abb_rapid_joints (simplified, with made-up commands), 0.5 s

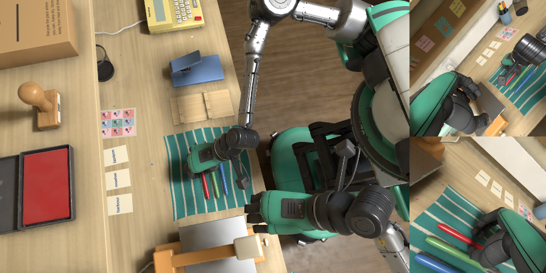R joints 125 19 -116 99 64 -62 91, 588 16 782, 0 1 -100, 100 1 0, 21, tips 15 29 124, 24 65 125, 7 64 125, -10 41 65, -21 40 59. L joints 133 67 -80 127 91 -85 47, 465 170 1013, 0 0 -100, -96 26 0, 33, tips 15 -23 124, 21 -71 125, 4 -71 125, -12 -72 122, -27 -74 109. Torso joints 119. Base. Camera 613 224 1651, -5 -34 -94, -99 15 0
T_ROB_R: MoveAbsJ [125.4,18.6,-116.3,99.2,64.2,-61.8,90.9], v10, fine, tool0;
T_ROB_R: g_MoveTo 21.2;
T_ROB_R: Set_thumb [15.1,28.5,124.0];
T_ROB_R: Set_index [24.0,65.1,125.1];
T_ROB_R: Set_middle [6.6,64.5,125.2];
T_ROB_R: Set_ring [-9.9,40.8,65.4];
T_ROB_R: Set_little [-21.4,39.8,58.9];
T_ROB_L: MoveAbsJ [132.9,67.2,-79.9,126.9,91.4,-84.7,46.9], v10, fine, tool0;
T_ROB_L: g_MoveTo 33.5;
T_ROB_L: Set_thumb [15.1,-22.9,124.1];
T_ROB_L: Set_index [20.9,-71.3,125.3];
T_ROB_L: Set_middle [4.1,-71.4,125.2];
T_ROB_L: Set_ring [-12.4,-71.8,121.6];
T_ROB_L: Set_little [-27.3,-73.6,109.3];
Set_torso [118.7];
Set_base [0.0,0.0,0.0];

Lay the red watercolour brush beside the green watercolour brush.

T_ROB_R: MoveAbsJ [121.8,16.4,-110.5,85.2,84.6,-66.1,71.0], v150, fine, tool0;
T_ROB_R: g_MoveTo 23.4;
T_ROB_R: Set_thumb [15.2,28.4,123.9];
T_ROB_R: Set_index [24.0,66.1,125.1];
T_ROB_R: Set_middle [6.6,66.1,125.2];
T_ROB_R: Set_ring [-10.0,39.9,66.0];
T_ROB_R: Set_little [-20.9,38.8,59.8];
T_ROB_L: Set_thumb [15.2,-22.6,124.1];
T_ROB_L: Set_index [20.9,-71.5,125.3];
T_ROB_L: Set_middle [4.1,-71.5,125.2];
T_ROB_L: Set_ring [-12.4,-71.8,121.7];
T_ROB_L: Set_little [-27.3,-73.8,109.3];
